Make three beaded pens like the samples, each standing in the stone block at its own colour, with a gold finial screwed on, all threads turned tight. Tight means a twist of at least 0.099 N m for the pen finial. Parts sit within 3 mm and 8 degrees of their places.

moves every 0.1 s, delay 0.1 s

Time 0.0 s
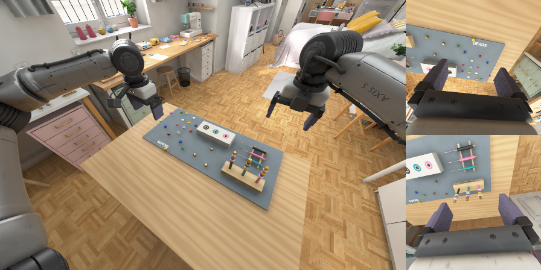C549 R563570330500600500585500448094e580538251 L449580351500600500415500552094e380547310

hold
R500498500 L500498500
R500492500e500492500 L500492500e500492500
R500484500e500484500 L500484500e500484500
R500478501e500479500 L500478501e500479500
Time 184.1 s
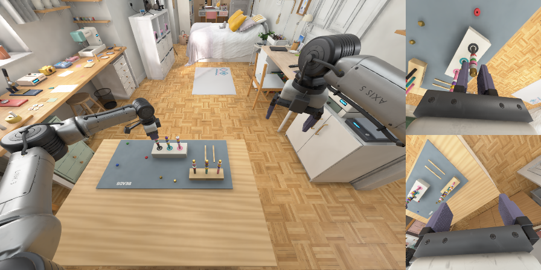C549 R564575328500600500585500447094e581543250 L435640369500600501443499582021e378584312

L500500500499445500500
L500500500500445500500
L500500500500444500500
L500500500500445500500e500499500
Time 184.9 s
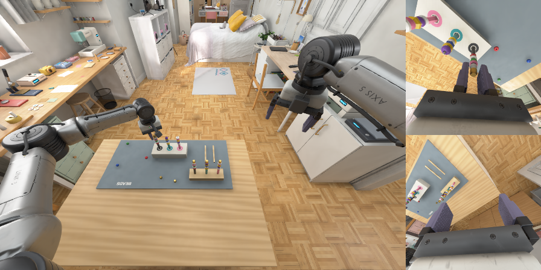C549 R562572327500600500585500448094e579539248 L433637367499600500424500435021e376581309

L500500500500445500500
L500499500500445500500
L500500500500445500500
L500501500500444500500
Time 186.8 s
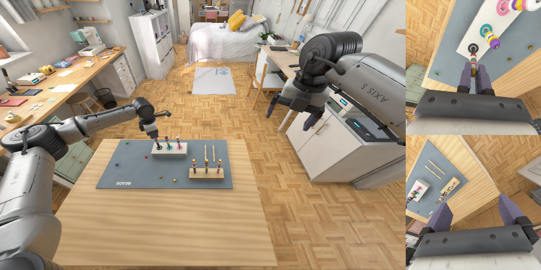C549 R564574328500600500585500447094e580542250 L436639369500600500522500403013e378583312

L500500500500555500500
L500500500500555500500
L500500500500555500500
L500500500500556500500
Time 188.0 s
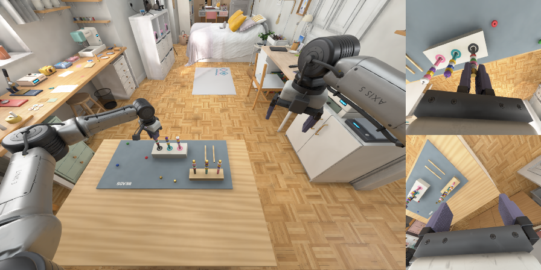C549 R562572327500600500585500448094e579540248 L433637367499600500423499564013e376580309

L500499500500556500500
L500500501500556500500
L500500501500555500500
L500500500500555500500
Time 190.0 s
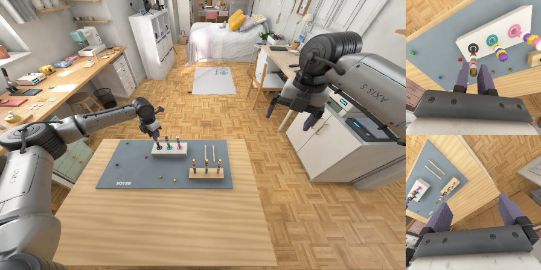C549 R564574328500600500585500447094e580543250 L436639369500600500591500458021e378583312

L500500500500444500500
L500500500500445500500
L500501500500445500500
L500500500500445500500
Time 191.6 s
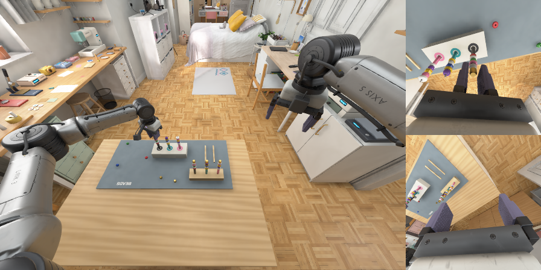C549 R562572327500600500585500448094e579539248 L433637367499600500403499523021e376581309

L500500500500445500500
L500500500500445500500
L500500500500444500500
L500500500500444500500e499497500
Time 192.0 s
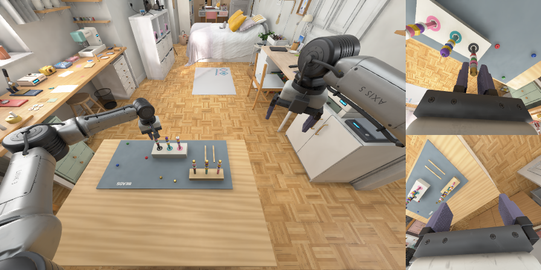C549 R562572327500600500585500448094e579539248 L433637367500600500418500443021e376581309

L500500500500445500500
L499499500500445500500
L500500500500444500500
L500501500500444500500
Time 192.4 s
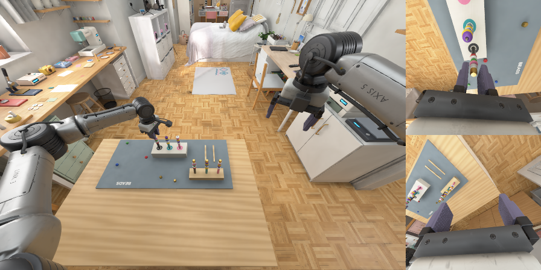C549 R564574328500600500585500447094e580542250 L435639369500600500486500401021e378583312

L500500500500449500500
L500500500500468500500
L500500500500488500500
hold
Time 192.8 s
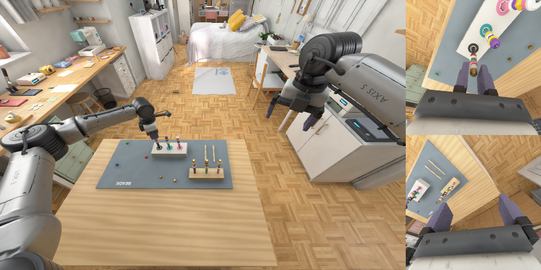C549 R564574328500600500585500447094e580543250 L436640369500600500544500410021e378584312

L500500500500500500479
hold
hold
hold
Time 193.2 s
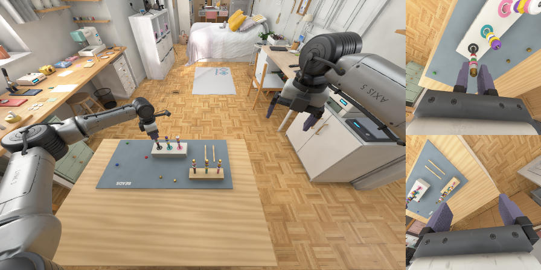C549 R564575328500600500585500447094e580543250 L436640369500600500545500411014e378584312

hold
hold
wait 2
L500500500500524500500
L500500500500547500500e500497500
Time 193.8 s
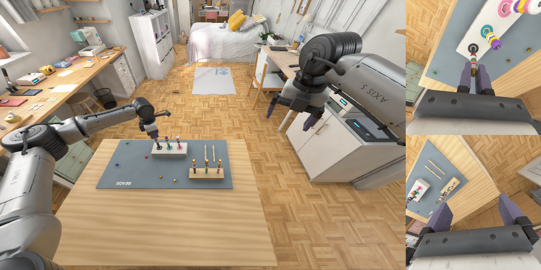C549 R564574328500600500585500447094e580543250 L436640369500600500541500409013e378584312

L500500500500555500500
L500500500500555500500
L500500500500555500500
L500500500500555500500
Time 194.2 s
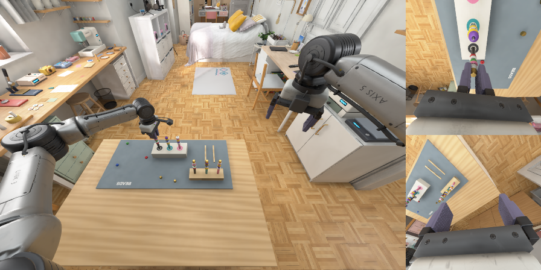C549 R564575328500600500585500447094e581543250 L436640369500600500461500408013e378584312

L500500500500555500500e500498500
L500500500500556500500
L500500500500556500500
L500500500500555500500
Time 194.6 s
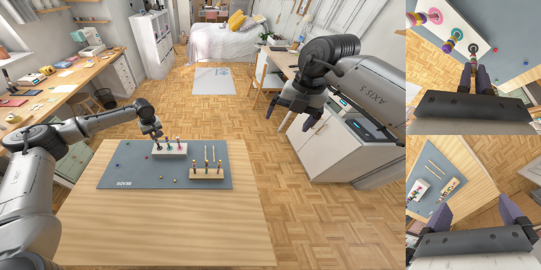C549 R562571327500600500585500448094e579539248 L433637367500600500406500466013e376580309

L500500500500555500500
L500500500500555500500e499496500
L500500500500556500500
L500499500500556500500
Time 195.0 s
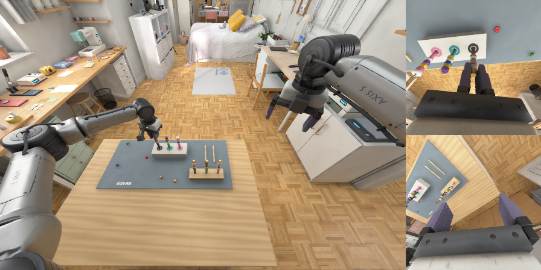C549 R562572327500600500585500448094e579540248 L433637367499600500412499547013e376580309

L500499500500555500500
L500499501500555500500
L500500501500556500500
L500500500500555500500
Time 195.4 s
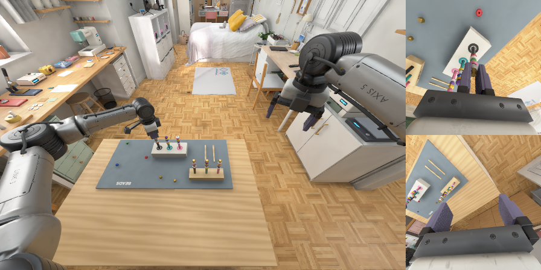C549 R564574328500600500585500447094e580543250 L436640369500600500476500597013e378583312

L500500500500555500500e500498500
L500500500500555500500
L500500500500556499500
L500500500500556500500
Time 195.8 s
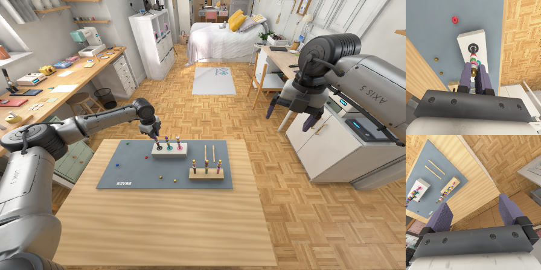C549 R564575328500600500585500447094e581543250 L436640369500600500556500583013e378584312

L500499500500555500500e500498500
L500499500500555500500
L500500500500555500500
L500500500500556500500
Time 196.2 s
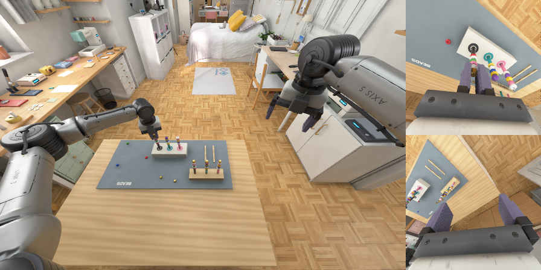C549 R562572327500600500585500448094e579539248 L433637367500600500599500515013e376580309

L500500500500556500500
L500500500500552500510e500496501
L500500500500532500508
hold
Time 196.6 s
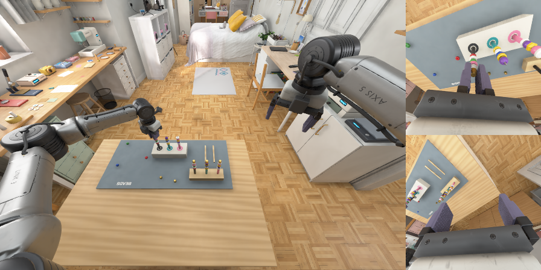C549 R562572327500600500585500448094e579540248 L433637367500600500581500442013e376579310

hold
L500500500500500500500
L500500500
L500500500500496500500
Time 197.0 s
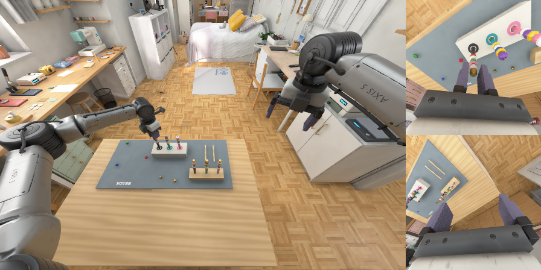C549 R564574328500600500585500447094e580543250 L436640369500600500579500438021e378582312

L500500500500477500500
L500500500500456500500
L500500500500446500500
L500500500500445500500
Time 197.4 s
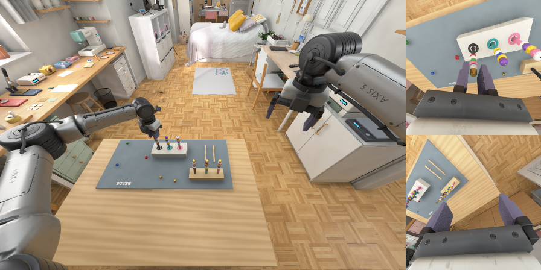C549 R564575328500600500585500447094e580543250 L436640369500600500598500478021e378583312

L500500500500445500500
L500500500500445500500
L500500500500445500500e500498500
L500500500500445500500
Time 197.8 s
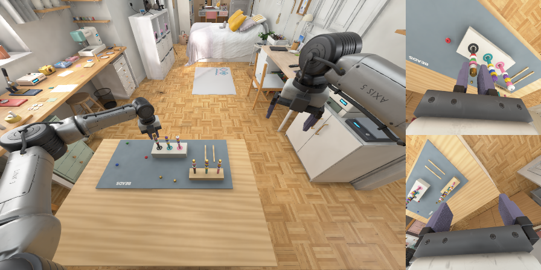C549 R564575328500600500585500447094e580542250 L436640369500600500582500557021e378583312

L500500501500444500500
L500500500500444500500
L500500500500444500500
L500500500500445500500e500499500
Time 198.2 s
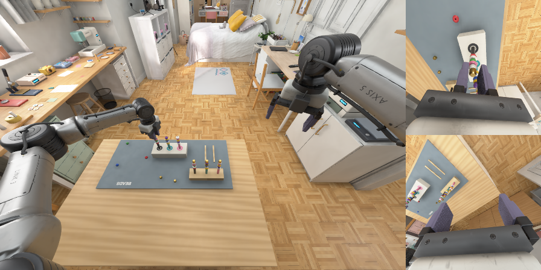C549 R564575328500600500585500447094e581543250 L436640369500600500512500599021e378584312

L500500500500445500500
L500499500500445500500
L500500500500445500500
L500500500500445500500e501499501
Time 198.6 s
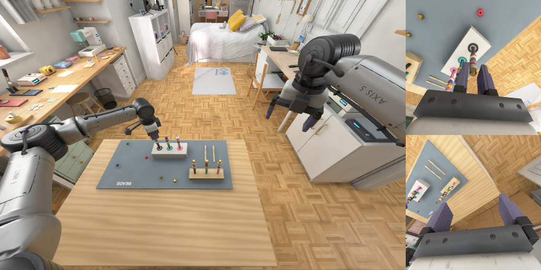C549 R562571327500600500585500448094e579539248 L433636367500600500435499576021e376580309

L500500500499444500500
L500500500500444500500
L500501500500445500500
L500500500500445500500e500499500
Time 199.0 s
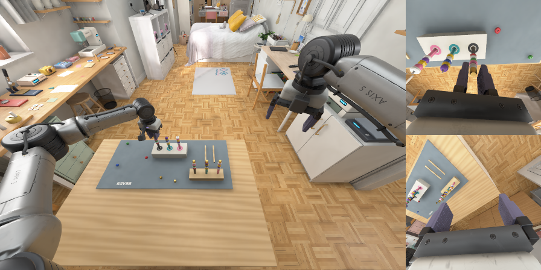C549 R562571327500600500585500448094e579539248 L433637367499600500400499502021e376580309

L500500500500444500500
L500499500500445500500
L500500499500445500500
L500500500500444500500e499497500
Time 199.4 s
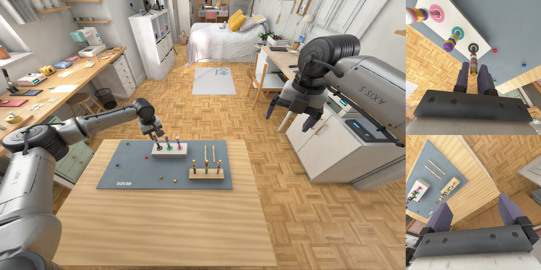C549 R562572327500600500585500448094e579539248 L433636367500600500431500427021e376581309

L500500500500445500500
L500499500500445500500
L500500500500444500500
L500501500500448500500
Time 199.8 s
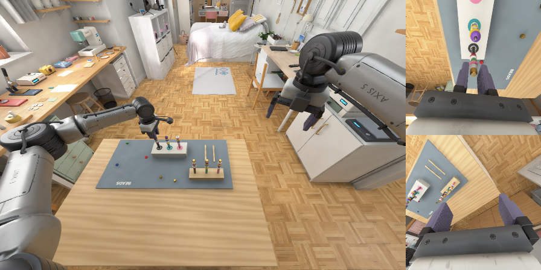C549 R564574328500600500585500447094e580542250 L436639369500600500507500400021e378583312

L500500500500468500500
L500500500500489500500
hold
L500500500500500500479
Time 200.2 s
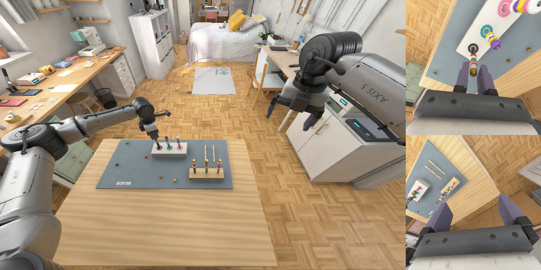C549 R564574328500600500585500447094e580543250 L436639369500600500545500410021e378584312

hold
hold
hold
hold
hold
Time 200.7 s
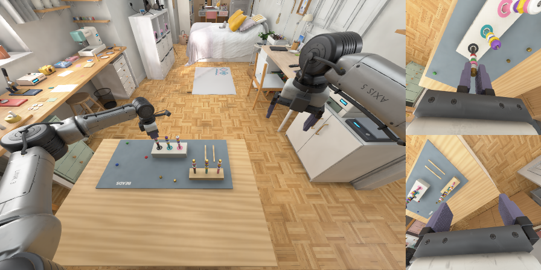C549 R564574328500600500585500447094e580543250 L436639369500600500545500410013e378584312

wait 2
L500500500500522500500
L500500500500544500500
L500500500500552500500e500497500
L500500500500552500500
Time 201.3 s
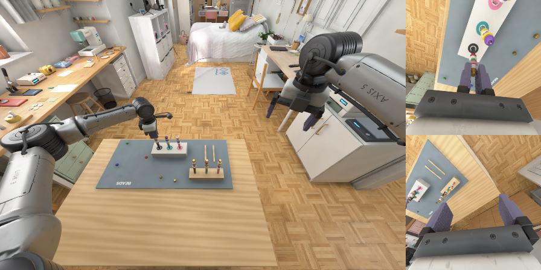C549 R564574328500600500585500447094e580542250 L436639369500600500504500400013e378583312

L500500500500552500500
L500500500500553500500
L500500500500553500500
L500500500500552500500
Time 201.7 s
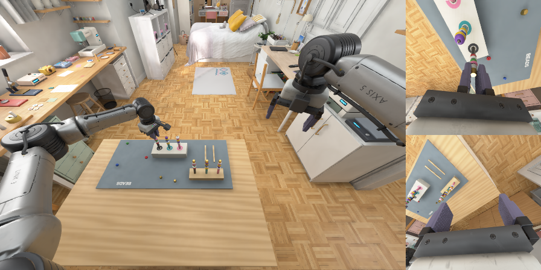C549 R564575328500600500585500447094e580543250 L436640369500600500432500427013e378584312

L500500500500552500500e500498500
L500500500500553500500
L500500501500553500500
L500500501500552500500
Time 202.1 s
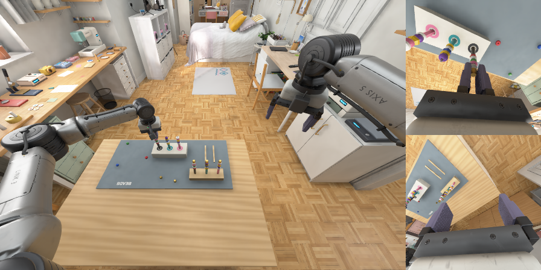C549 R562571327500600500585500448094e579539248 L433636367499600500400499496013e376580309

L500500500500553500500
L500500500500553500500e499496500
L500500500500553500500
L500500500500553500500
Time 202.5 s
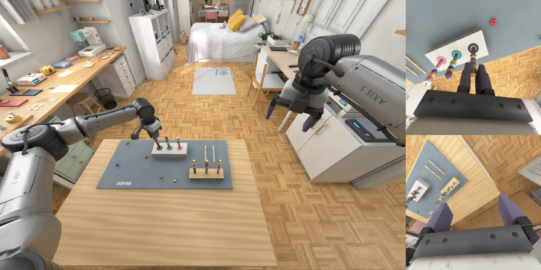C549 R562571327500600500585500448094e579540248 L433636367500600500427500568013e376579309

L500500500500553500500
L500500500500553500500
L500500500500553500500
L500500500500553500500
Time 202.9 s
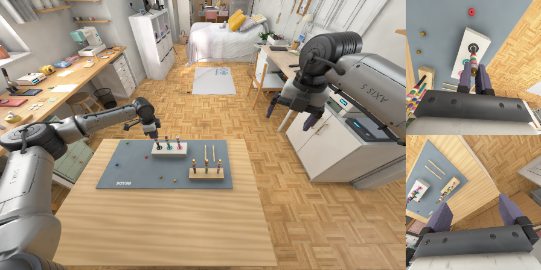C549 R564574328500600500585500447094e580543250 L436640369500600500498500600013e378583312

L500500500500552500500e500497500
L500500500500549499500
L500500501500531499500
hold
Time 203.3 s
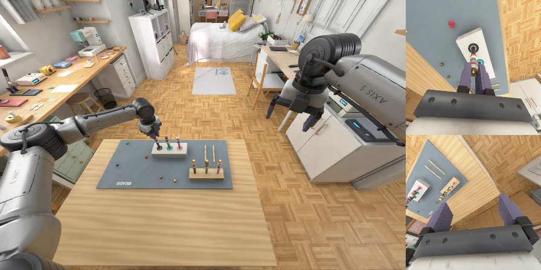C549 R564575328500600500585500447094e581543250 L436640369500600500565500576013e378583312

hold
hold
hold
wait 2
L500500500500509500500
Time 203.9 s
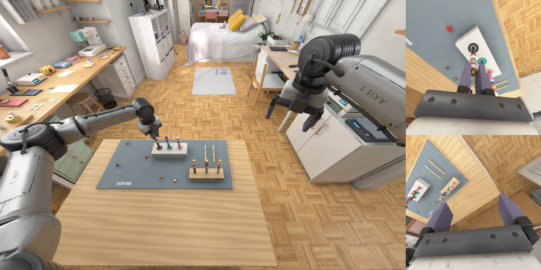C549 R564575328500600500585500447094e581543250 L436640369500600500568500573013e378583312

L500500500501518500500
L500500500501521500500
L500500500500521500500
L500500500500521500500
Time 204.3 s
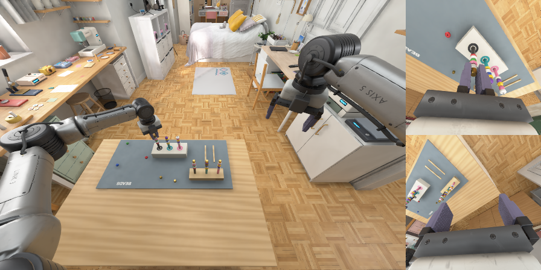C549 R564575328500600500585500447094e581543250 L436640369500600500586500551013e378583312

L500500500500521500500
L500500500500521500500
L500500500500519500500
L500500500500512500500
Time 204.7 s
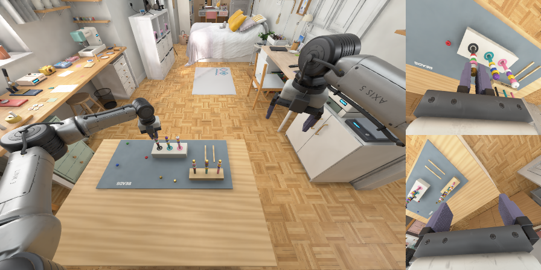C549 R564575328500600500585500447094e581543250 L436640369500600500598500522013e378584312

hold
hold
hold
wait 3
L500500500500503500500
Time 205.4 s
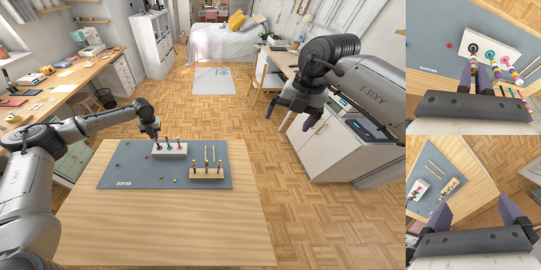C549 R564575328500600500585500447094e581543250 L436640369500600500598500519013e378584312

L500500500500506500515
hold
L500500500500502500500
hold
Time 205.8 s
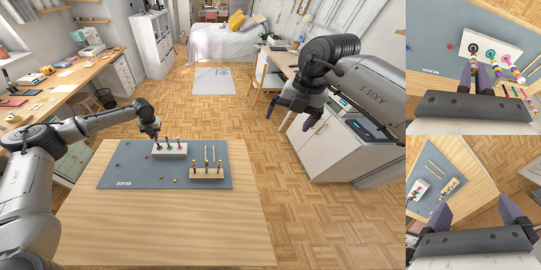C549 R564575328500600500585500447094e581543250 L436640369500600500599500513019e378584312

hold
hold
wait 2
L501492498500495500500
L501485493500491500500
